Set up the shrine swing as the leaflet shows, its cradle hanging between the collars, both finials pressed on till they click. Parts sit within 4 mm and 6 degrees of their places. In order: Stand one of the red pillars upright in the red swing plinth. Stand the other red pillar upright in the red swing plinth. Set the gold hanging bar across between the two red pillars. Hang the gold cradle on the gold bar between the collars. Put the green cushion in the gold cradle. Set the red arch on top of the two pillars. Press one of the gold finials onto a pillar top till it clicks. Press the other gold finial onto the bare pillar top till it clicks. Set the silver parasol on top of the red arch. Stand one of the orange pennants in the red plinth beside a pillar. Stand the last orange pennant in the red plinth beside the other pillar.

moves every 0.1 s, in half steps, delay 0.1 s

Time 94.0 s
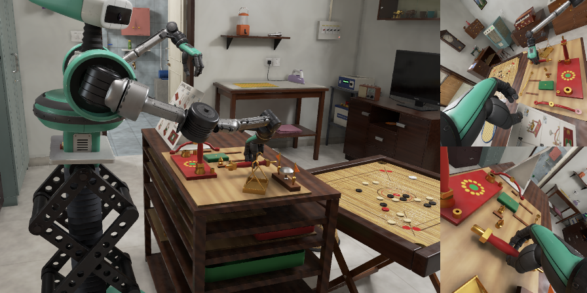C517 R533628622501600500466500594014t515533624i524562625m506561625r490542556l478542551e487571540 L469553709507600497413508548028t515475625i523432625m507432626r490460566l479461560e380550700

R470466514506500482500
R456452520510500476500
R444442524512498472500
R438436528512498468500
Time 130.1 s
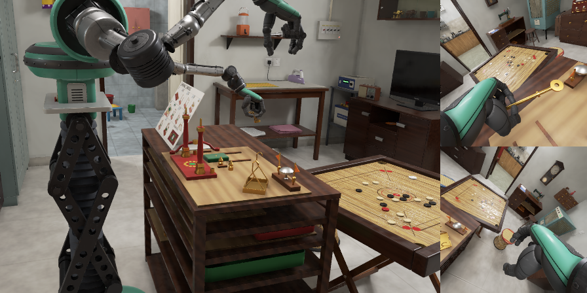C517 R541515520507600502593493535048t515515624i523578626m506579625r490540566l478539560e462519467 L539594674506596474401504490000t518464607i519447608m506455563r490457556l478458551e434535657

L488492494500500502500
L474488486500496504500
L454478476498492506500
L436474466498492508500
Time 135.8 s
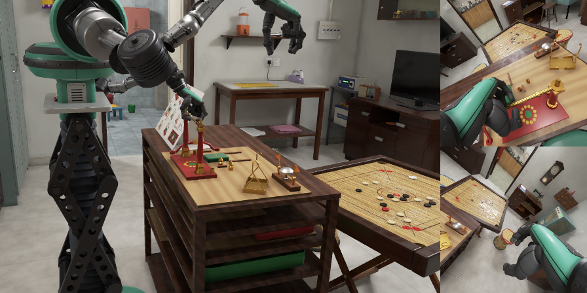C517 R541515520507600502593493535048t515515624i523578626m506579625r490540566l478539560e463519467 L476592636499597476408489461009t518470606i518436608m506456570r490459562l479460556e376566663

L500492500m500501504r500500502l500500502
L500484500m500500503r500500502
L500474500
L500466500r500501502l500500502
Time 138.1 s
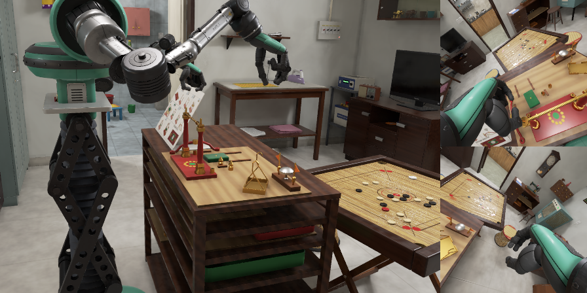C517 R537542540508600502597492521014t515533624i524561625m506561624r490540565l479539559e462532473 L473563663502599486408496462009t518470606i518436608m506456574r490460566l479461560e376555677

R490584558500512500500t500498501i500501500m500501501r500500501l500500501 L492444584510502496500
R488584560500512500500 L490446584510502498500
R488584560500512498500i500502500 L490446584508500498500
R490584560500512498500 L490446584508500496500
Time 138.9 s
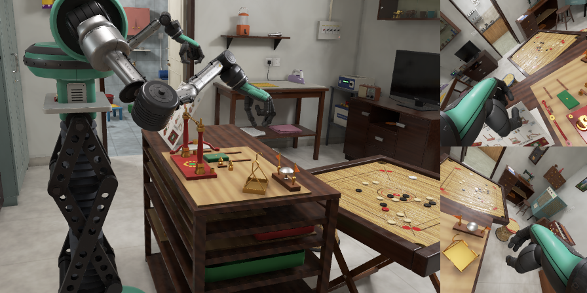C517 R532579566510600500600490501015t515532624i524562625m506562626r490540566l479539560e463552493 L470539700507600499407506464009t518470606i518436608m506456574r490460566l479461560e375542688

R490584558500512498500e494534554 L494470544
R488584558502512498500e494530556 L496482528504500498500
R490584556502512498500 L500492512
R490586556500512498500
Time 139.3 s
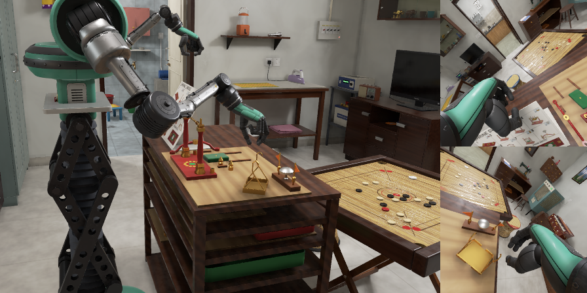C517 R530597579510600499599490492016t515531624i524562625m506562626r490540566l479539560e461559506 L469534708508600503407508464009t518470606i518436608m506456574r490460566l479461560e376539689

R490586556500512498500
R490584554500512500500
R490576548500510500500
R490564540500508498500
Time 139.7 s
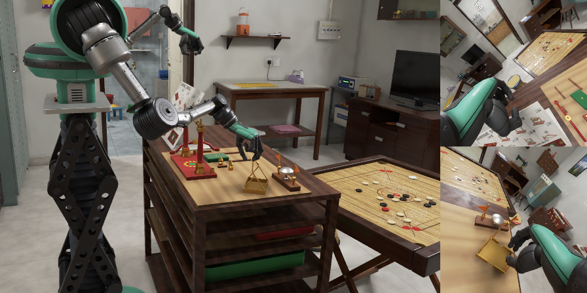C517 R528616591510599498598490484016t515531624i524562625m506562626r490540566l479539560e458564521 L469534708508600503407509464009t518470606i518436608m506456574r490460566l479461560e376539689

R494546528502506498500
R496528518502504500500
R498512508
hold
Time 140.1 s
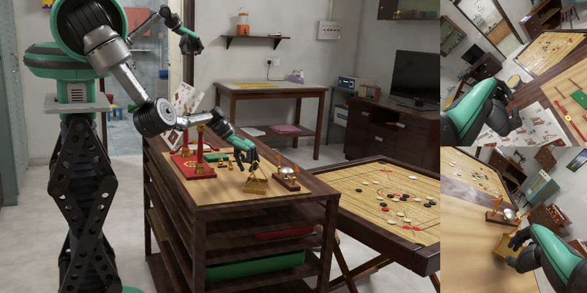C517 R527625596510599498597490480016t515531624i524562625m506562626r490540566l479539560e457564527 L469534709508600503407509464009t518470606i518436608m506456574r490460566l479461560e376539689

hold
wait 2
R502506498
R502512498
R502520498e504498506
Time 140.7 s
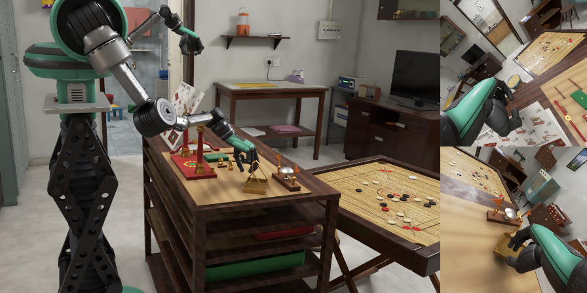C517 R527626596510599498597489480016t515531624i524562625m506562626r490540566l479539560e457564528 L469534708508600503407509464009t518470606i518436608m506456574r490460566l479461560e376539689

R504528496500502500500e504496508
R506534496
R504534498
R502528498
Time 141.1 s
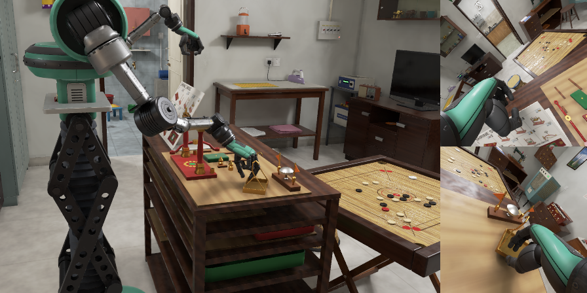C517 R528632595510599498597490479016t515531624i524562625m506562626r490540566l479539560e457564530 L469534708508600503407509464009t518470606i518436608m506456574r490460566l479461560e376539689

R500520498
R500514498
R500508500
hold
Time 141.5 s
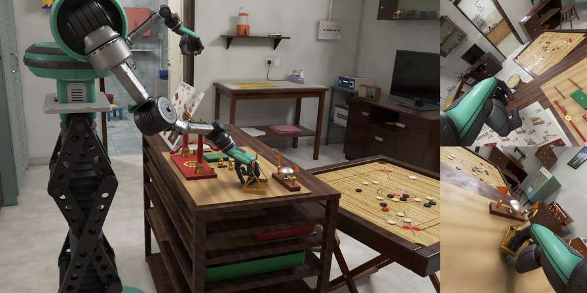C517 R528636595511599498597489479015t515531624i524562625m506562625r490540566l479539560e457564531 L469534708508600503407509464009t518470606i518436608m506456574r490460566l479461560e376539689

Rm500501500 L500500500
Rt500503500i500498500m500498500
Rt500505500i500496500m500495500
Ri500496500
Rt500505500i500495500m500495500
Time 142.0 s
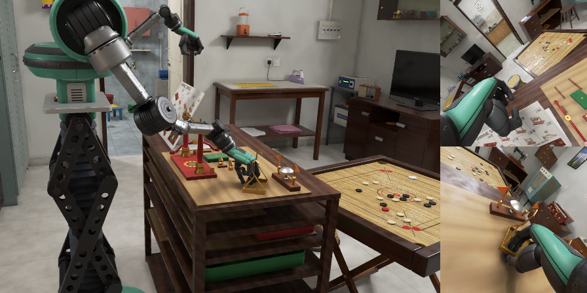C517 R528636595511599498597489479010t515534624i524560625m506559625r490540566l479539560e457564531 L468534708508600503407509464009t518470606i518436608m506456574r490460566l479461560e376539689

Rt500500499i500495500m500495500
Ri500495500m500496500
Ri500494500m500495501
Rt500503500i500499500m500500499
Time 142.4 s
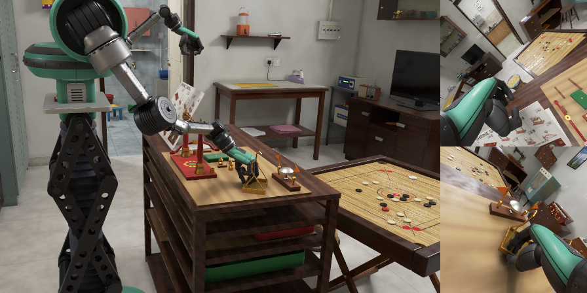C517 R528636596511599498597489479006t515533624i524555626m506554625r490540566l479539560e457564531 L468534708508600503407509464009t518470606i518436608m506456574r490460566l479461560e376539689

Rt501510498i499497498m500499498r500501498l500500499
Rt501515496i498496497m500497497r500500497l501500497
Rt502516495i498494497m500496498
Rr500500497l501501497
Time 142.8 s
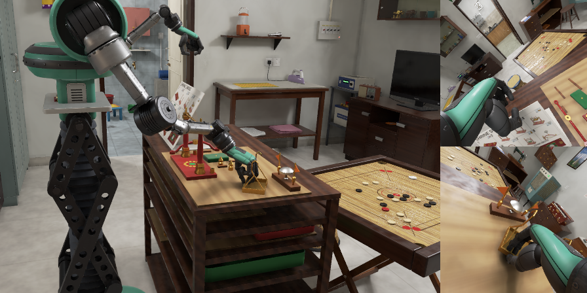C517 R528636596511599498597489479000t515537624i523552624m506552623r490540564l479539558e456564531 L468534708508600503407509464009t518470606i518436608m506456574r490460566l479461560e375539689

Rm499496499r500500497l501501497
hold
Rt501512496r500500497l500500498
hold
R502498496r500501497l500500498
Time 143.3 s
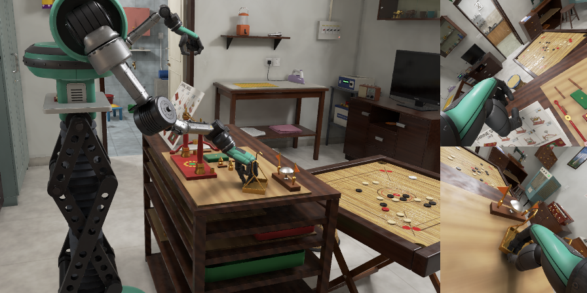C517 R528636596511599498597489479000t515537624i523552624m506551624r490540560l479540554e456564531 L468534708508600503407509464009t518470606i518436608m506456574r490460566l479461560e375539689

R500490496
R500476500
R500462500i500495499m500495498r500501498l500501499
R500456500
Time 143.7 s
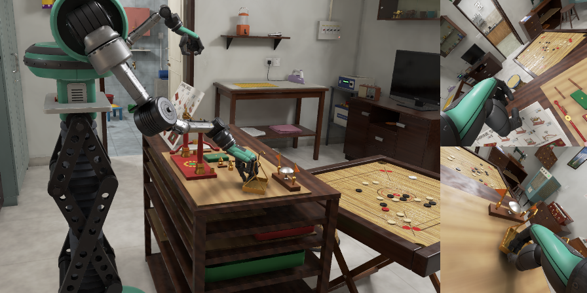C517 R528631595510599498597490479000t515538624i523552625m506552624r490541558l479540552e457564529 L469534708508600503407508464009t518470606i518436608m506456574r490460566l479461560e376539689

R500458500
R500468500t501512496i498494497m500493496r499501499l500501499
R500480500
R500490500
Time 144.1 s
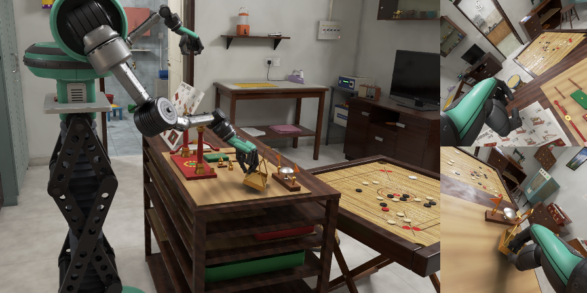C517 R528625595510599498597490479000t515538624i523552625m507553625r490542556l478542551e457564527 L469534708508600503407509464009t518470606i518436608m506456574r490460566l479461560e376539689

hold
hold
hold
hold
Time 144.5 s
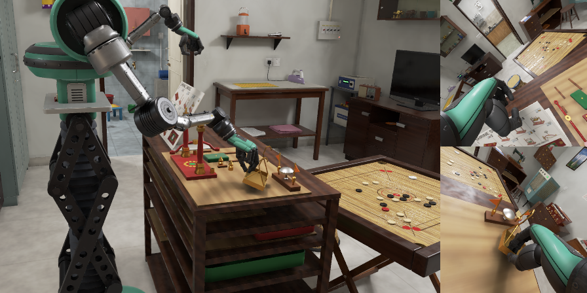C517 R528624595510599498597490479000t515538624i523552625m507553625r490542556l478542551e457564527 L469534708508600503407509464009t518470606i518436608m506456574r490460566l479461560e375539689

R490494500
R476488498t501511496i499494498m498492495r500501500
R456480496502502500500e490510474
R438472496506504502500e482512466
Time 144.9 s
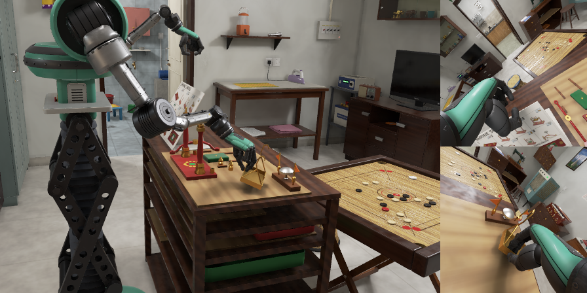C517 R523622595510599499597490478000t515538624i523553625m505552625r490543556l478542551e456565524 L469534709508600503407508464009t518470606i518436608m506456574r490460566l479461560e376539689

R422464498508504502500e474516464
R412460496506502502500e470516464
R406460496506502502500e468516468
R408460496508504502500e466514472
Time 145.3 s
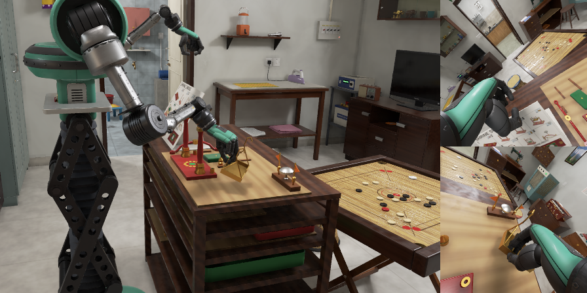C517 R505614594509599505597492476000t515538624i523553625m505552624r490543556l478542551e450569516 L469534708508600503407508464009t518470606i518436608m506456574r490460566l479461560e376539689

R408460496508504502500e466512478
R408460496506504502500e468512482
R408460496506502504500
R408460496506502502500
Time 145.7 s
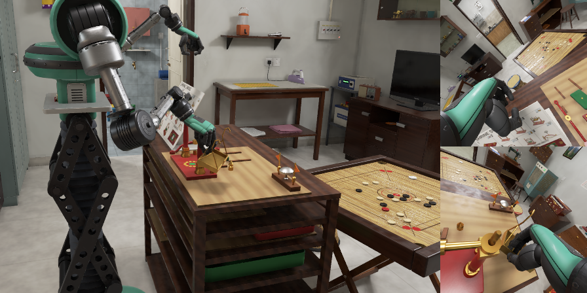C517 R486605594508599510596495473000t515538624i523553625m505552624r490543556l478542551e443571512 L469534708508600503407508464009t518470606i518436608m506456574r490460566l479461560e376539689

R410464500506500500500
R412470506504498498500
R416484516500490496500e482506508
R424498526494482492500e486506514
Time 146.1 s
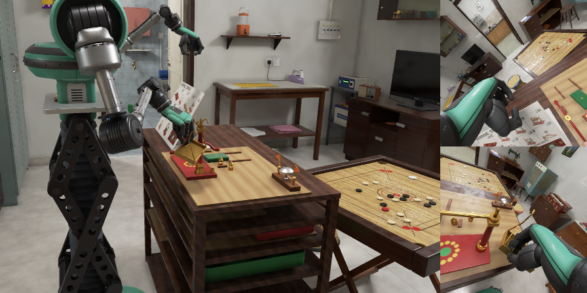C517 R467599595509599514597494475000t515538624i523553625m505552624r490543556l478542551e436573511 L469534708508600503407509464009t518470606i518436608m506456574r490460566l479461560e376539689

R430510534490476486500e470510520
R430518540488472484500t500510497i499493497m500492495e452514522
R430522542488470482500e452512522
R432522544488470482500
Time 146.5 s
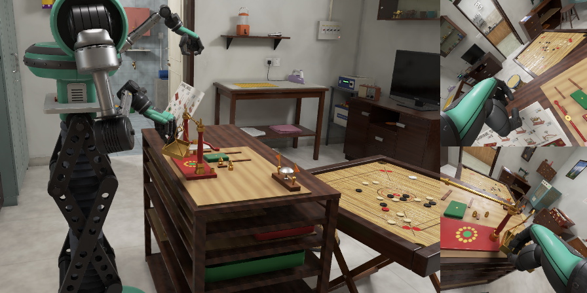C517 R452602603519598508598482496000t515538624i524552625m505552624r490543556l478542551e428576516 L469534708508600503407508464009t518470606i518436608m506456574r490460566l479461560e376539689

R440520544488470482500
R452518546490472482500
R474516554492476484500
R500514562492480484500
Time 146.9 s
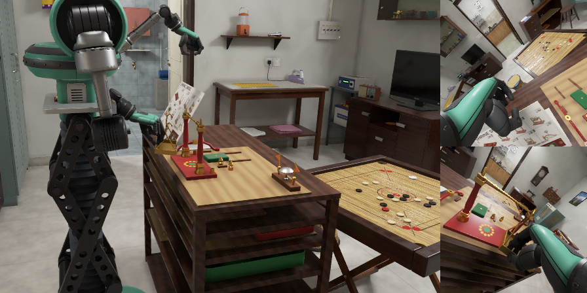C517 R443606614530595505594469517000t515537624i524552625m505552624r490543556l478542551e426576524 L469534708508600503407509464009t518470606i518436608m506456574r490460566l479461560e376539689

R526510570494484484500
R542506572496486484500
R546504568496488486500e528488552
R544504560498490488500e536484550
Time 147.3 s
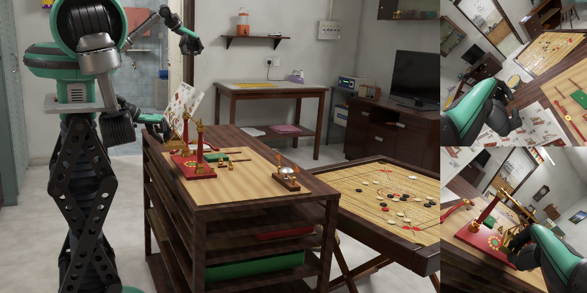C517 R450608629541591505587459529000t515537624i524552625m505552624r490543556l478542551e430574535 L469534709508600503407509464009t518470606i518436608m506456574r490460566l479461560e376539689

R532502544500494492500e534484538
R520500526500496496500e526486524
R510498510
R504498502
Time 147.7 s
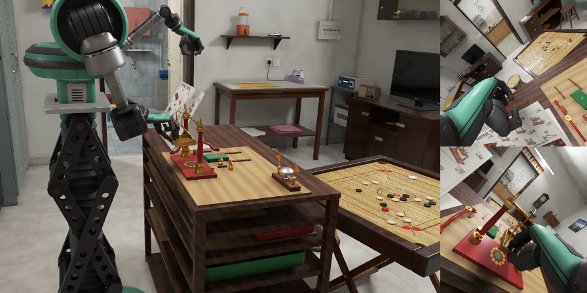C517 R455609636544589506584456532000t515537624i524552625m505552624r490543556l478542551e436571541 L469534709508600503407508464009t518470606i518436608m506456574r490460566l479461560e376539689

hold
hold
hold
hold
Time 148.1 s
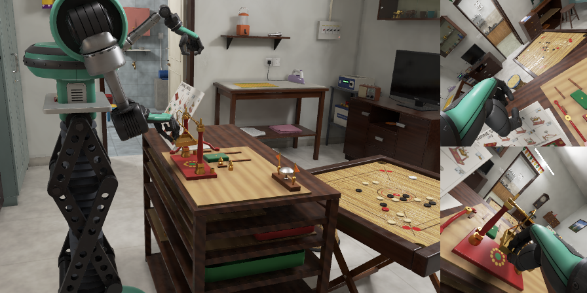C517 R455609636544590506584456532000t515537624i524552625m505552624r490543556l478542551e436571541 L469534708508600503407509464009t518470606i518436608m506456574r490460566l479461560e376539689

R502498500500498500500
R506498500500498502500
R508498500500498502500
R510498502500496504500
R510498502500496504500
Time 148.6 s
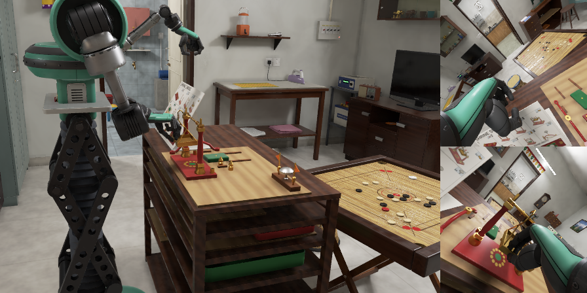C517 R457609636543590507584458533000t515537624i524552625m505552624r490543556l478542551e437571540 L469534708508600503407509464009t518470606i518436608m506456574r490460566l479461560e376539689

R512496502500496504500
R514498502500498504500
R516498504500498502500
R518498506
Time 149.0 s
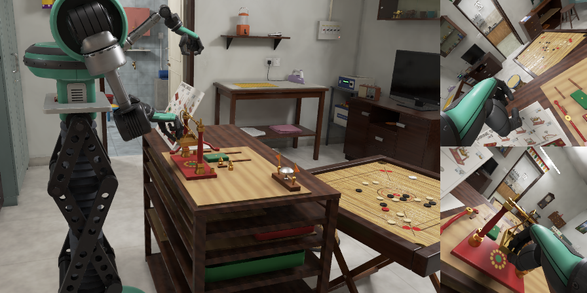C517 R459608636539592508585460535000t515537624i524552625m505552624r490543556l478542551e439571540 L469534708508600503407509464009t518470606i518436608m506456574r490460566l479461560e376539689

R518500506
R518502506
R514502504
R510504504
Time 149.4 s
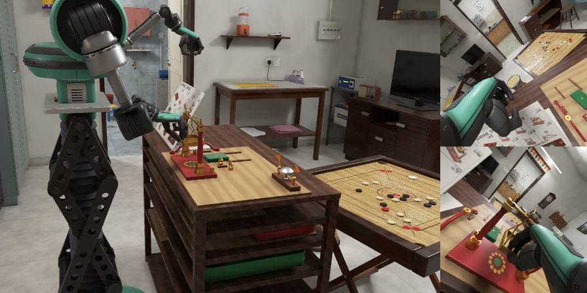C517 R463609638539592508585460536000t515537624i524552625m505552624r490543556l478542551e440570540 L469534708508600503407509464009t518470606i518436608m506456574r490460566l479461560e376539689

R506510502500500500500
R502512500
R498512498
R498512500
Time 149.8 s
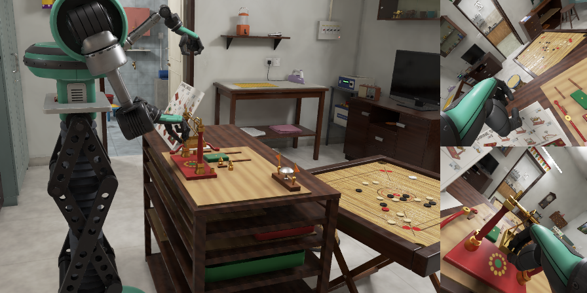C517 R464611638539592508585461535000t515537624i524552625m505552624r490543556l478542551e440570541 L469534708508600503407509464009t518470606i518436608m506456574r490460566l479461560e376539689

R500510500i498493497
R500504500
hold
hold
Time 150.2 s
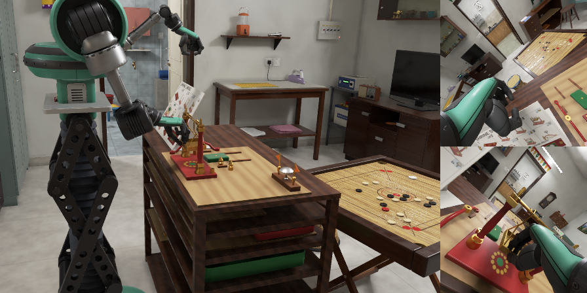C517 R464613638539592508585461536000t515537624i524552624m505552624r490543556l478542551e439571541 L469534708508600503407509464009t518470606i518436608m506456574r490460566l479461560e376539689

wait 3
R500500500t500505499i499497499m500496498
Rt499500500i500499500m500499500
Rt500499500i500501500m500501500
Rt500499500i500502500m500502500
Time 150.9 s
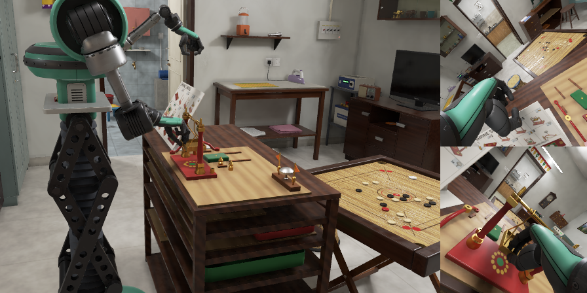C517 R464613638539592508585461536001t515536624i524552625m505552625r490543556l478542551e439571541 L469534708508600503407509464009t518470606i518436608m506456574r490460566l479461560e376539689

Rt500498500i500502500m500502500
Rt500497500i500503500m500503500
Rt500496500i500503500m500503500
Rt500498500i500505500m500505500r500499502l500499501
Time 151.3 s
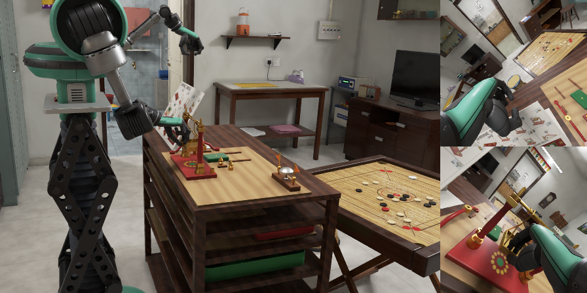C517 R464613638539592508585460536006t514534624i524555625m505555624r490543556l478542551e439571541 L469534708508600503407509464009t518470606i518436608m506456574r490460566l479461560e376539689

Ri500505501m501505501r500500504l501498505
Rr500499504l500499504
R498498498i500502500r500497504l501498504
R498492498i500501500r500498504l501498503
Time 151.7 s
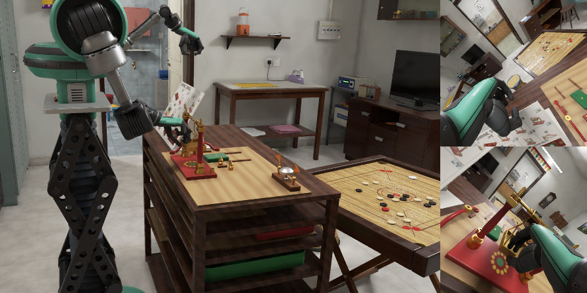C517 R464613638539592508585460536013t514532624i524560626m506560625r490542560l478540555e439571541 L469534708508600503407509464009t518470606i518436608m506456574r490460566l479461560e376539689

R494484498m500501500r500499505l501499503
R488476496
R474470490l500500501e502502494
R458464484r500500501l500500501e498504492
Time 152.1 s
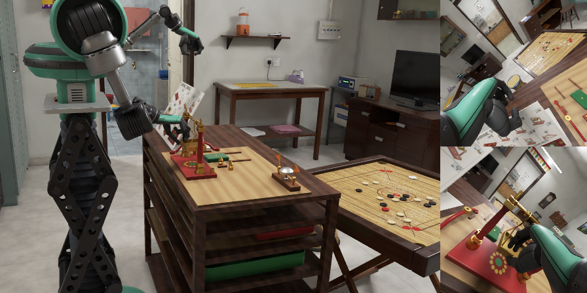C517 R462609638539592508585461536014t515532624i524561626m506561625r490540565l479539558e439571540 L469534708508600503407509464009t518470606i518436608m506456574r490460566l479461560e376539689

R450464480l500500501e488506492
R444470480e482506492
R452476484
R466484488500500502500
